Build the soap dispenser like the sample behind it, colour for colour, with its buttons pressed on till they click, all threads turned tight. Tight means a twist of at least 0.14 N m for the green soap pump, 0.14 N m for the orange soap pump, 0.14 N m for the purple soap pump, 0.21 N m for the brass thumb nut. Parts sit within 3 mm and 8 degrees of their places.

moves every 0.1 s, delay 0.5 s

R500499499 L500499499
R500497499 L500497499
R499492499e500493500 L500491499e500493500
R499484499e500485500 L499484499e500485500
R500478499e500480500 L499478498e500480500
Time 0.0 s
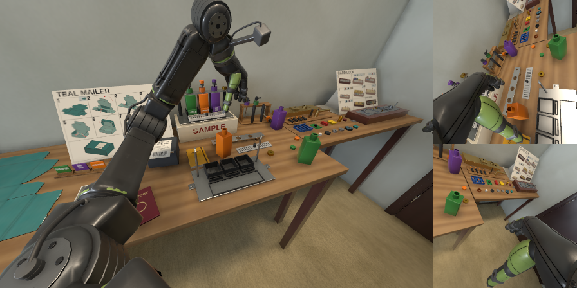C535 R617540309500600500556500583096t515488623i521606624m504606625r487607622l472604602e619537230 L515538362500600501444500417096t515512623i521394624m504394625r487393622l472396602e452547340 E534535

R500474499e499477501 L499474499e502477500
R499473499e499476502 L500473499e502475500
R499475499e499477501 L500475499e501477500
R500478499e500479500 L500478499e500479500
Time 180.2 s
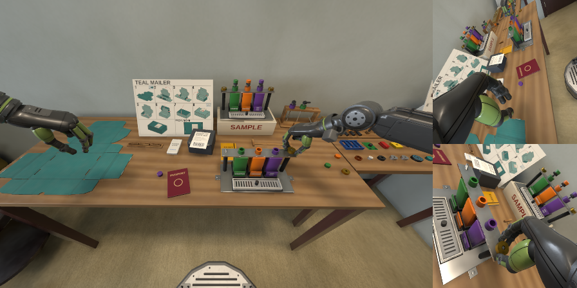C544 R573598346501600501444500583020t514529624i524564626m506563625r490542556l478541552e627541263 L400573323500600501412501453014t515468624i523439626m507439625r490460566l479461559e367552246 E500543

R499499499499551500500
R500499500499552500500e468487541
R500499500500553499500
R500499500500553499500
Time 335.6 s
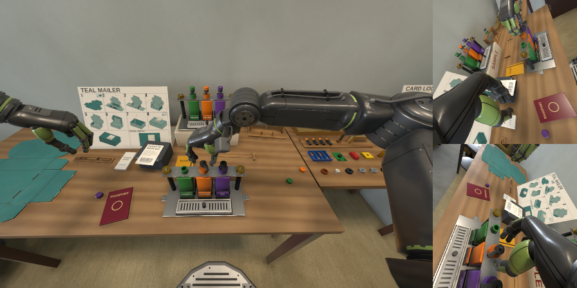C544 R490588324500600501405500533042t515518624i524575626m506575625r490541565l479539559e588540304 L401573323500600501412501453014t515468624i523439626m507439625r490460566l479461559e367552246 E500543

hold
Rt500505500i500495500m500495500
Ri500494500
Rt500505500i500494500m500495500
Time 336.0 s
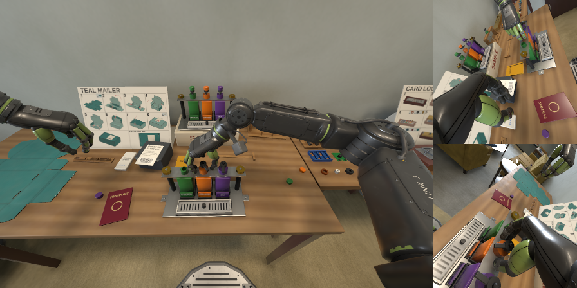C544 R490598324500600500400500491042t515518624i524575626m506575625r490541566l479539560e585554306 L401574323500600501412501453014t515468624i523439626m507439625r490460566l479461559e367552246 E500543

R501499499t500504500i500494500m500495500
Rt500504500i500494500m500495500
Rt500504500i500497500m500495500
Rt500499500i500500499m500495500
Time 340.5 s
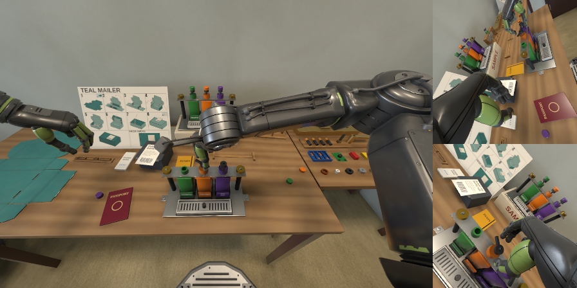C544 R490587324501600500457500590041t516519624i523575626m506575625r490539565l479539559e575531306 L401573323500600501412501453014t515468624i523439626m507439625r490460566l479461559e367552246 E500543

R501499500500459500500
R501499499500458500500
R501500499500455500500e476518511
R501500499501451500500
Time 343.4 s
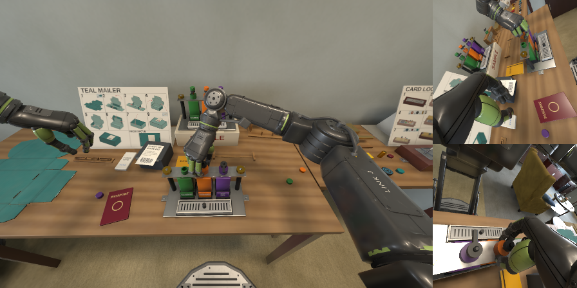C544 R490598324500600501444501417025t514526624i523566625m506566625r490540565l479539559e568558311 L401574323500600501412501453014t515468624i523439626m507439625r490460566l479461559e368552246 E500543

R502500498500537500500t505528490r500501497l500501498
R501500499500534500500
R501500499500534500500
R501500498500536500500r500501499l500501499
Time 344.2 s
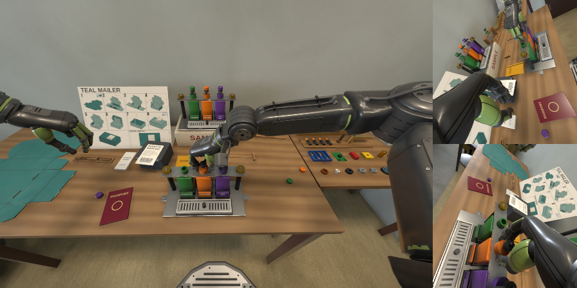C544 R490598324500600500408500540023t514527624i524566625m506565625r490540558l479540553e586532303 L401573323500600501412501453014t515468624i523439626m507439625r490460566l479461559e367552246 E500543

R500500499501552499500e448494506
R500500499500552499500
R500499499500552499500
R500499498500537499500
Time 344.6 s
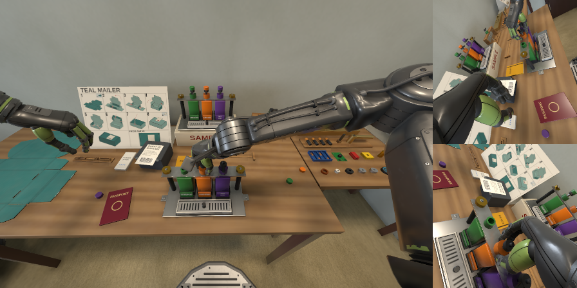C544 R490598324500600500444500583023t514527624i524566626m506565625r490541557l478541552e578527304 L401573323500600501411501453014t515468624i523439626m507439625r490460566l479461559e367552246 E500543

R500499498500516500500
hold
hold
hold
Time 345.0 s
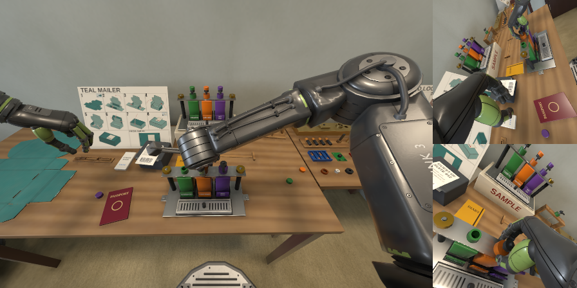C544 R490598325500600500518500598023t514527624i524566625m506565625r490542556l478542551e558525307 L401573323500600501412501453014t515468624i523439626m507439625r490460566l479461559e368552246 E500543

hold
R500499499t503518495i498490497m500491497r500501500
R500497499500499499500t501504499i500498499m500498499r500501500
R500489499500493499500t500499500i500501500m500501500r500499500e503491497
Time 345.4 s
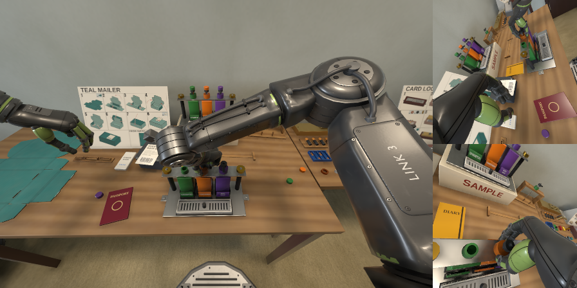C544 R490598324499600500550500587023t514527624i524566625m506565625r490542556l478542551e551526307 L401573323500600501412501453014t515468624i523439626m507439625r490460566l479461559e368552246 E500543

R500480499500485500500t500497500i500503500m500503500r500499500e513486495
R501474499500472501500t500494500i500506500m500506500r500499501l500500501e528487495
R502476499500460501500t501492500i500508500m500508500r500499504l500498504e541491495
R503484499500451500500t501495500i500505500l500499503e549500496
R502494499500447500500r500499507l501498505e550512497
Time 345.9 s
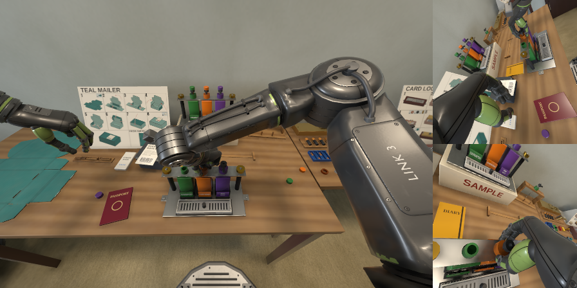C544 R490598324500600500549500587025t514526624i524566625m506566626r490543556l478542551e550526307 L401573323500600501412501453014t515468624i523439626m507439625r490460566l479461559e367552246 E500543

R501499499500448500500l500500503e546517496
R501500499500451500500r500500504l500500503e537514494
R501500499500455500500r500500502
R501499500500459501500l501500501
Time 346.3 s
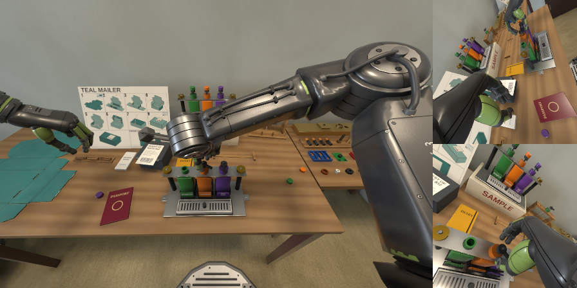C544 R490589324500600500511500599037t514520624i524573626m506572626r490541558l478541552e562521305 L401573323500600501412501453014t515468624i523439626m507439625r490460566l479461559e368552246 E500543

R501500500499462501500r500500501l501500501
R501500500500462500500
R501499500500461500500l500499501e500542510
R501499499500461500500e489555514
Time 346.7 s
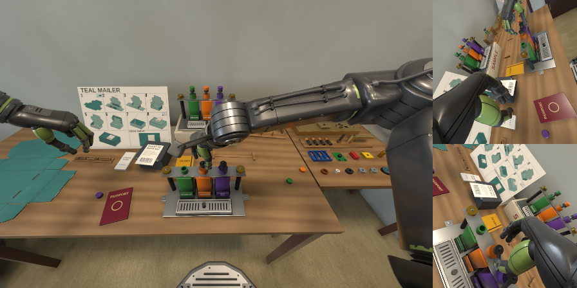C544 R490587324501600501438500579042t515518624i524575626m506575626r490540564l478540557e581526302 L401573323500600501412501453014t515468624i523439626m507439625r490460566l479461559e367552246 E500543

R502500499500456500500e480551513
R502500500501451500500
R500508499501449500500
R500517498501451500500e460509510
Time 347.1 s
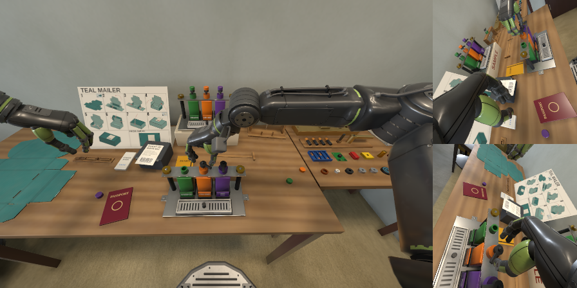C544 R490587325500600500407500537042t515518624i524575626m506575626r490540566l479540558e587536303 L401573323500600501412501453014t515468624i523439626m507439625r490460566l479461559e367552246 E500543

R501522499500462500500e468507506
R501522500500476500500e478508503
R501515499501487500500e488506501
R502506499e494501501
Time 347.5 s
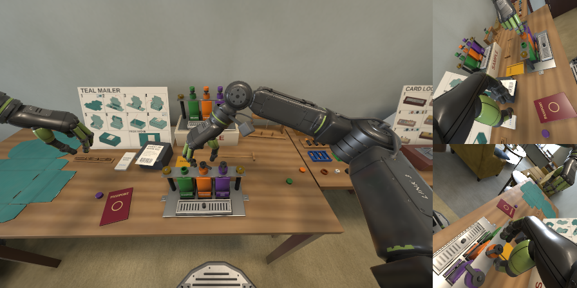C544 R490588325500600501406500466042t515518624i524575626m506575626r490540566l478539559e579555308 L401574323500600501412501453014t515468624i523439626m507439625r490460566l479461559e367552246 E500543

hold
hold
Rt500502500i500497500m500497500
R501500499t500505500i500494500m500494500
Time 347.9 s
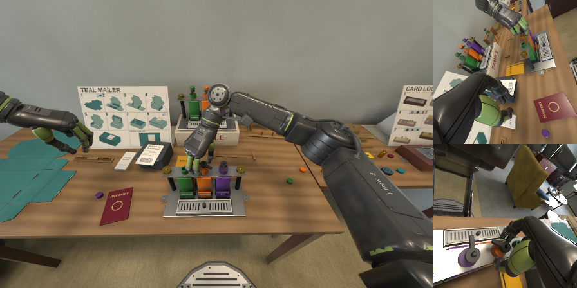C544 R490596324500600500439500420042t515518624i524575626m506575626r490540566l478539559e567559311 L401573323500600501412501453014t515468624i523439626m507439625r490460566l479461559e368552246 E500543

hold
Rt500504500i500494500m500494500
Rt500504500i500494500m500494500
Rt500504500i500494500m500494500
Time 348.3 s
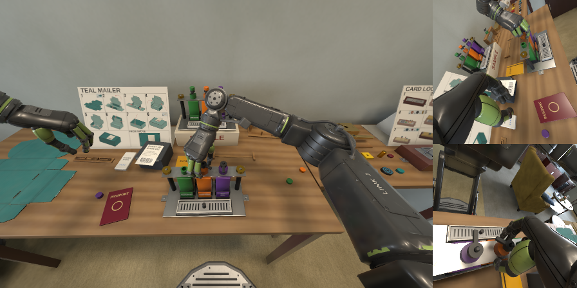C544 R490598325500600501443501418042t515518624i524575626m506575626r490540566l478539559e565560311 L401573323500600501412501453014t515468624i523439626m507439625r490460566l479461559e367552246 E500543

Rt500499500i500498500m500499500
R501499499500503500500t501511497i499494498m500494497r500500499l501500499
R501499499500520500500t502523493i498489496m500489495r500500497l501500497
R501499500500537500500t503531489i497485494m500485493
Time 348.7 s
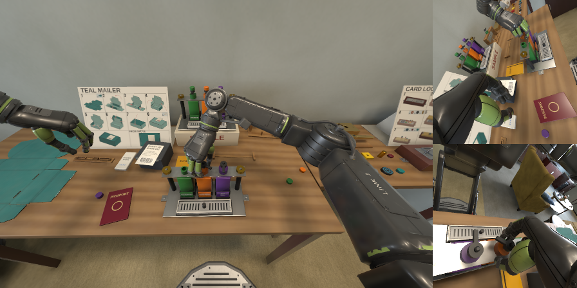C544 R490599325500600501443501418031t515523624i524568626m506569626r490540566l478539559e565560311 L401574323500600501412501453014t515468624i523439626m507439625r490460566l479461559e367552246 E500543

R502499499500545501500r500500497l501500497e537496492
R502499499500546501500t504530490i497484495m499485494r500500497
R501499499500546500500i498484495r500500497l500501498
R501499499500545500500r500500497l500500498
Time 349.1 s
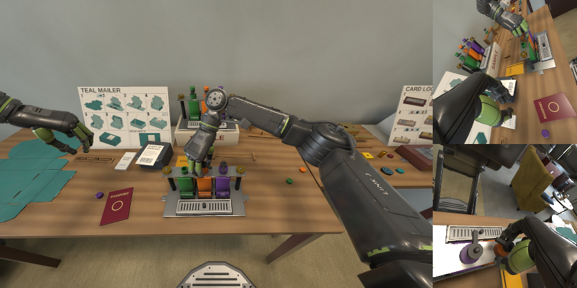C544 R490599324500600501441501419026t515524624i524565626m506566626r490540566l479539559e566560311 L401574323500600501412501453014t515468624i523439626m507439625r490460566l479461559e368552246 E500543

R501499499500543500500
R501499499500541500500t508529489r500501497l500501498e508488497
R501499500500530501500t511529489m500484493l500501498e500499500
R501498500500515501500
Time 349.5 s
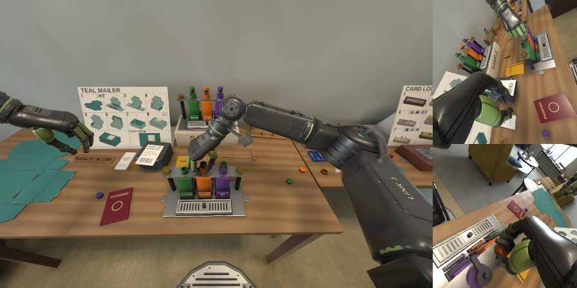C544 R490599324500600501405500468023t514526624i524565625m506565625r490540562l479539555e581559308 L401573323500600501411501453014t515468624i523439626m507439625r490460566l479461559e367552246 E500543

Rt515529489r500501499l500501499
hold
Rt515528490i496487495
Rt507514497i498494498m499492497
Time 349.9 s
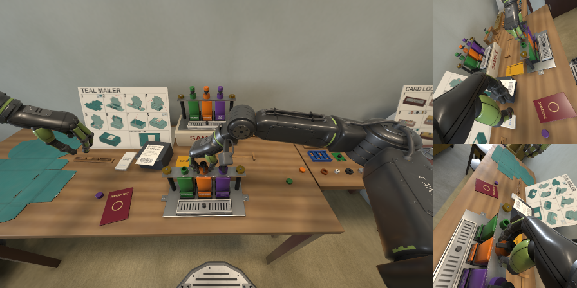C544 R490599324501600501405501531021t508527623i525563625m506566626r490540559l479540553e588553305 L401574323500600501412501453014t515468624i523439626m507439625r490460566l479461559e367552246 E500543

Rt499500500i501500500m500501500r500499500l500499500
Rt499498500i500502500m500502500
Rt499496500i500504500m500504500
Rt502491500i499511500m500510500r500500502l500500502
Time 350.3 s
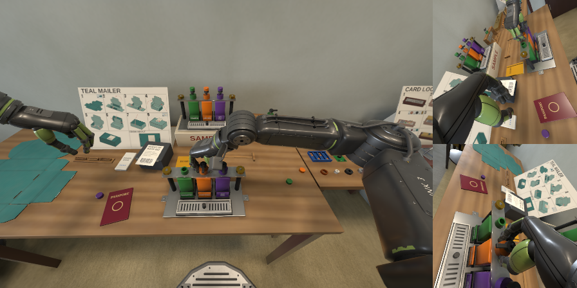C544 R490599324500600500410500543022t509527623i525563625m507566625r490541557l478541551e588554305 L401574323500600501412501453014t515468624i523439626m507439625r490460566l479461559e367552246 E500543

Rt505492501i500512500m499508500r500501505l501499505
Rt505496501i499507500m499504500
Rt504500500r500500503l500500502
Ri499499500r499500502l500500502
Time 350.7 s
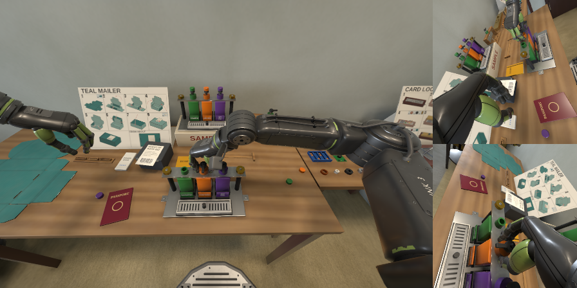C544 R490599324500600500410500543025t508526624i526564625m507567626r490541557l478541551e588554305 L401574323500600501412501453014t515468624i523439626m507439625r490460566l479461559e367552246 E500543

Ri499499500r499500502
Rt501500500r500500502
Rr500500502l500500502
Rr500500502
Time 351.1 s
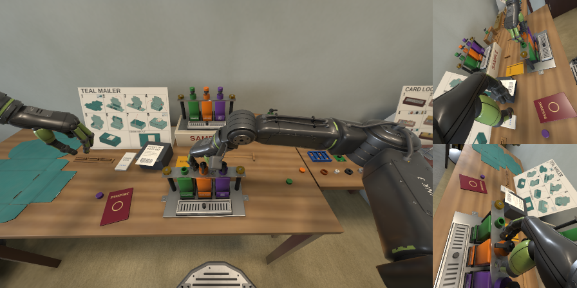C544 R490599324500600500410500543044t512517624i525576625m507576626r491541561l479540555e588554305 L401574323500600501412501453014t515468624i523439626m507439625r490460566l479461559e367552246 E500543

hold
Rt500499500i500501500m500501499
R501495499t500495500i500506500m500505499l501499501
R502488499m500505500
R501479499
R501471499i500501500
R501472499
R501478499
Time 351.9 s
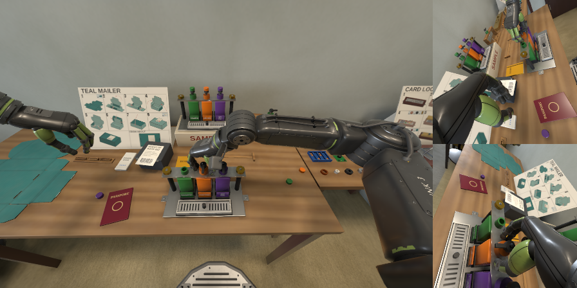C544 R490599324500600500410500543042t515518624i524575625m506576625r490541566l478540559e588554305 L401574323500600501412501453014t515468624i523439626m507439625r490460566l479461559e367552246 E500543

R501486499
hold
hold
hold
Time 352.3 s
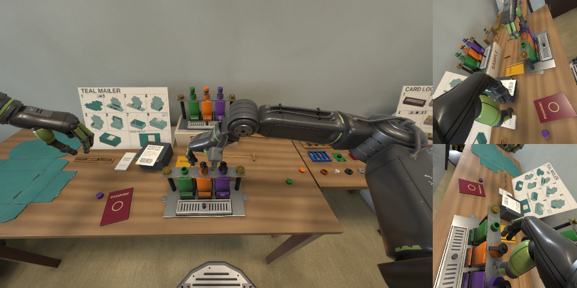C544 R490591324500600500410500543052t515514624i524581625m506581625r490541566l479539560e588550305 L401574323500600501412501453014t515468624i523439626m507439625r490460566l479461559e367552246 E500543

hold
B501499500
B510495501
B523489502
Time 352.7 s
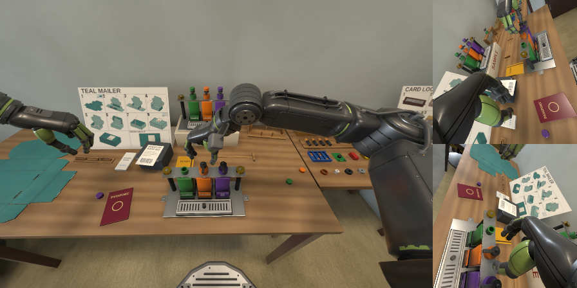C544 R490585324500600500410500543052t515513624i524581625m506581625r490541566l479539560e587547305 L401574323500600501412501453014t515468624i523439626m507439625r490460566l479461559e367552246 E500543

B535483503
B541480504
B538481504
B526486502
B511494501
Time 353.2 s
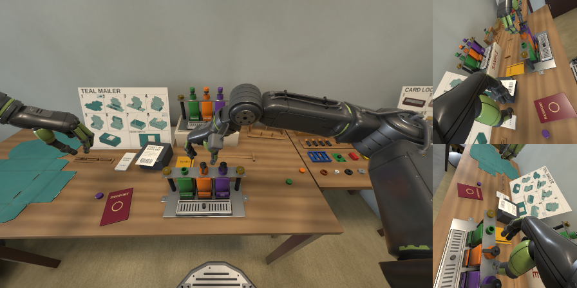C543 R490585325500600501410500543052t515513624i524581625m506581625r490541566l479539560e588547307 L401574323500600501412501453014t515468624i523439626m507439625r490460566l479461559e368552247 E500543

hold
hold
hold
hold
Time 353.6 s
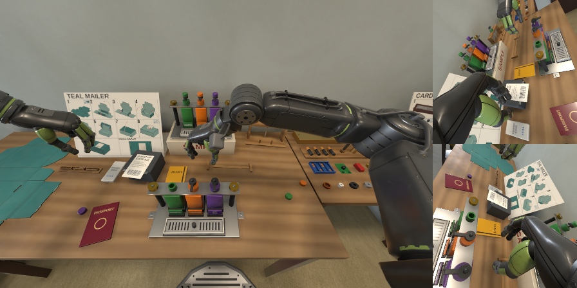C544 R490585324500600500410500544052t515513624i524581625m506581625r490541566l479539560e587547304 L401574323500600501411500454014t515468624i523439626m507439625r490460566l479461559e367552245 E500543

hold
hold
hold
hold
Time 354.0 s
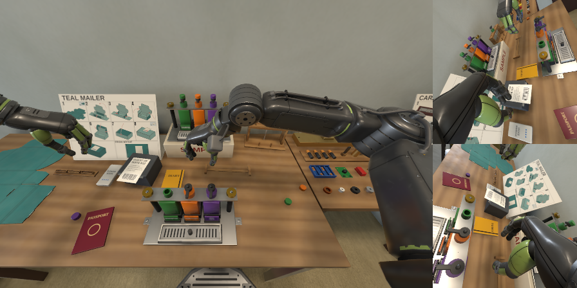C544 R490584323500600501410500543052t515513624i524581625m506581625r490541566l479539560e587547305 L400574322500600501412501453014t515468624i523439626m507439625r490460566l479461559e367552244 E500543

hold
R507494505500502500500
R515489513500504500500
R528489525500508500500
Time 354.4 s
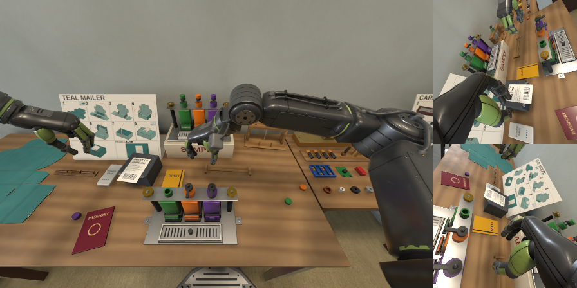C544 R490585324500600500410500543052t515513624i524581625m506581625r490541566l479539560e587547305 L401574323500600501411500453014t515468624i523439626m507439625r490460566l479461559e367552246 E500543

R539491536500512500500
R545494542500514501500
R547498544500515500500
R547500544500515500500e517500489
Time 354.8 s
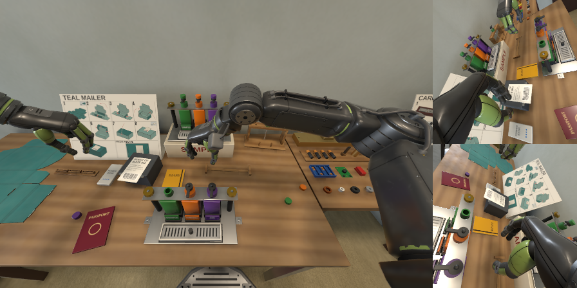C544 R491584325500600500410500544052t515513624i524581625m506581625r490541566l479539560e588547305 L401574323500600501412501453014t515468624i523439626m507439625r490460566l479461559e368552246 E500543

R547501544501515500500
R548501544501515499500
R548502544500515499500
R547503544500515500500
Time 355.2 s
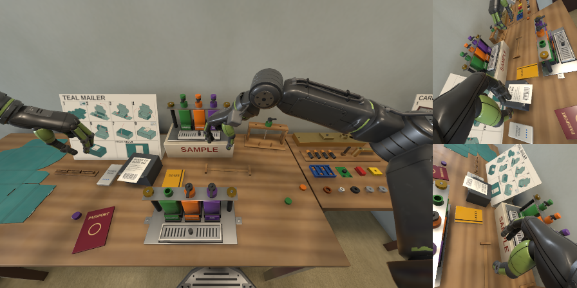C544 R506580340500600500419500558052t515513624i524581625m506581625r490541566l479539560e596547300 L401574323500600501412501453014t515468624i523439626m507439625r490460566l479461559e367552246 E500543

R547504544501515500500
R547504545501515500500
R546505544501515500500e490498507
R544508542501514500500
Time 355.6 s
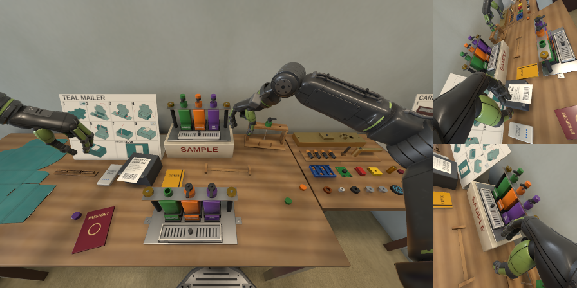C544 R527581360500600500434500575052t515513624i524581625m506581625r490541566l479539560e602548296 L401574323500600501412501453014t515468624i523439626m507439625r490460566l479461559e367552246 E500543

R541510539501513499500
R529512528501510499500
R517512516501506499500
R508507507
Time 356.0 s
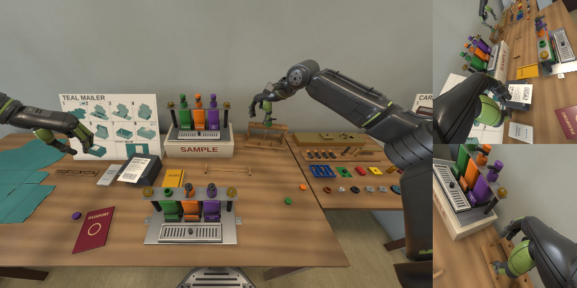C544 R548583379500600500453500588052t515513624i524581625m506581625r490541566l479539560e601549297 L401574323500600501412501453014t515468624i523439626m507439625r490460566l479461559e367552246 E500543

hold
hold
hold
R501506499501500501500t500505500i500495500m500495500
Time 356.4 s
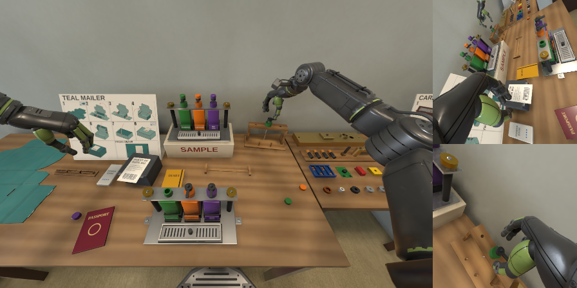C544 R565588395500600499471501596052t515513624i524581625m506581625r490541566l479539560e594550301 L401574323500600501412501453014t515468624i523439626m507439625r490460566l479461559e367552245 E500543

R501514499
R501521499501500500500t500505500i500495500m500495500
R500523499t500504500i500495500m500495500
R501522498t500504500i500495500m500495500
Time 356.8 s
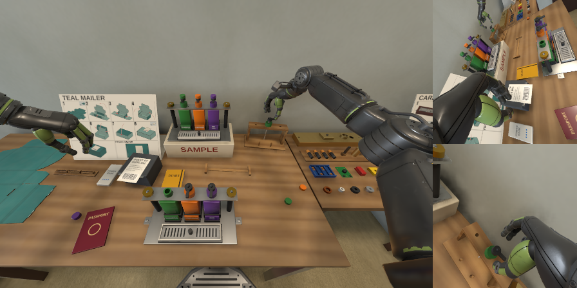C544 R567590397501600500472500596052t515513624i524581625m506581625r490541566l479539560e593551302 L401574323500600501412501453014t515468624i523439626m507439625r490460566l479461559e367552245 E500543

R501516499i500495500m500495500
R501508499t500504500i500495500m500495500
R501502499t500504500i500495500m500495500
Rt500504500i500495500m500495500
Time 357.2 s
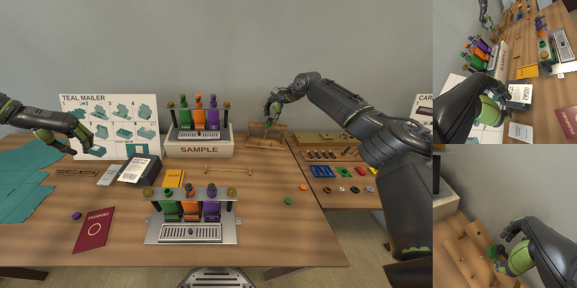C544 R567595398500600501472499596044t515517624i524577625m506576625r490541566l479539560e594554302 L401574323500600501412501453014t515468624i523439626m507439625r490460566l479461559e367552246 E500543

Rt500504500i500495500m500495500
Rt500499500i500495500m500499500
Rt500506499i499498499m500497499
Rt502518496i499494498m500492497r500500498l500501498
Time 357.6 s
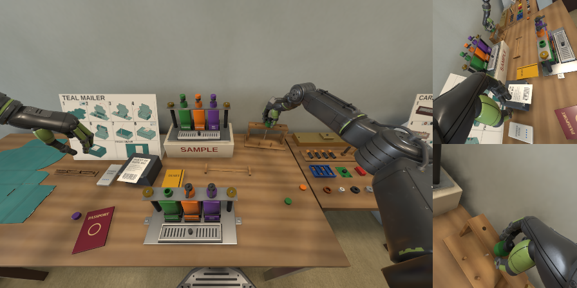C544 R567603398501600501472499596032t515522624i524570625m506569625r490541566l479539560e595558301 L401574323500600501412501453014t515468624i523439626m507439625r490460566l479461559e367552245 E500543

Rt503528491i498490496m499488495r500500497l501500497
R500498499t503529490i498487496m499487494l501500497
R500490499t503528490i498485495m499485493r500500497l501500497
R501479499m500485494r500500497
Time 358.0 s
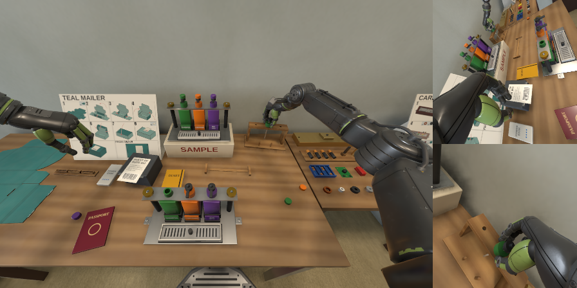C544 R567603398501600501472499596027t515523625i524565626m506565626r490541566l479539560e595558301 L401574323500600501412501453014t515468624i523439626m507439625r490460566l479461559e367552246 E500543

R501470499l500500498
R501464498r500500497l500500498e497480502
R501462498
R501461499r500501497l500501498
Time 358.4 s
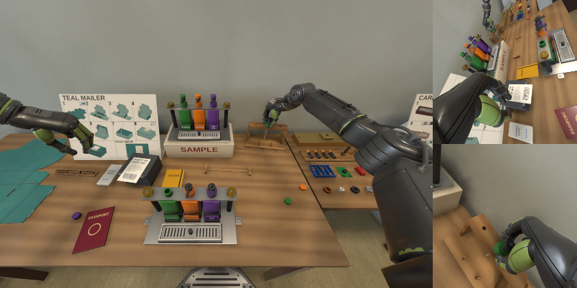C544 R567603398501600501472499596023t515527624i524565625m506565625r490541563l479539557e595558301 L401574323500600501412501453014t515468624i523439626m507439625r490460566l479461559e367552246 E500543

R500461499
R500460499
R501466499r500501499l500501499
R501475498
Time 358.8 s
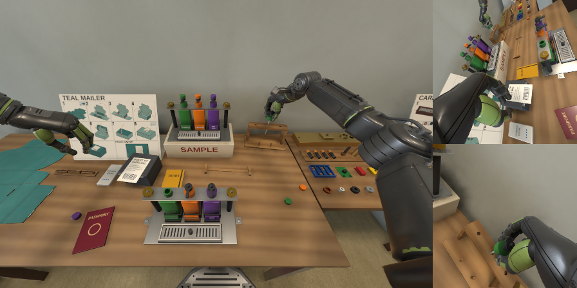C544 R567592397501600501472499596023t515527624i525564625m506565626r490540560l479539554e594553302 L401574323500600501412501453014t515468624i523439626m507439625r490460566l479461559e367552245 E500543

R501487498
R501495499r499501499l500501499
hold
hold
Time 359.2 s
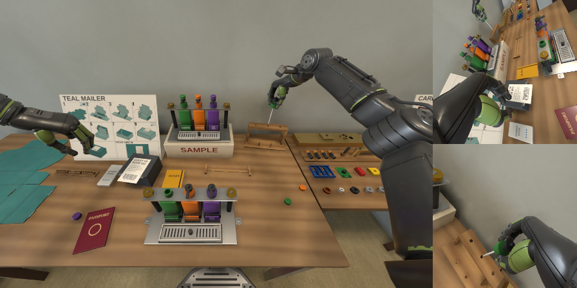C544 R567576398500600501472499596023t515527624i525564625m506565626r490541557l479540552e591545303 L401575323500600501412501453014t515468624i523439626m507439625r490460566l479461559e367552245 E500543

hold
B498505500
B493514500
B487525500
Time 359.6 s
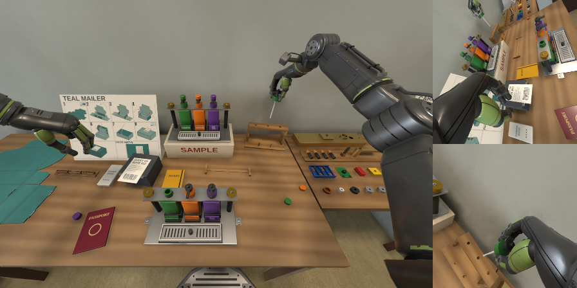C544 R567569398501600501472499596023t515527624i525564625m506565626r490542557l478541551e589542303 L401575323500600501412501453014t515468624i523439626m507439625r490460566l479461559e367552245 E500543

B483535500
B479543500
B476549500
B474553499
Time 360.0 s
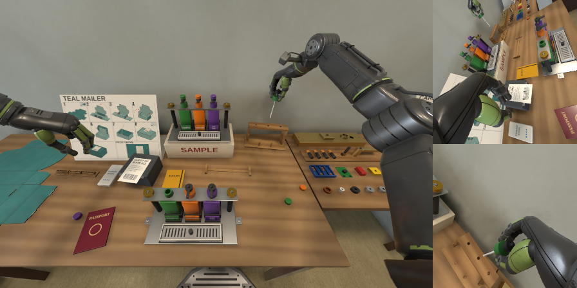C544 R566569397500600501472499596023t515527624i525564625m506565626r490543556l478542551e588541303 L400575323500600501412500453014t515468624i523439626m507439625r490460566l479461559e366552245 E500543

B472556499
B471558499
B472557500
B474554500
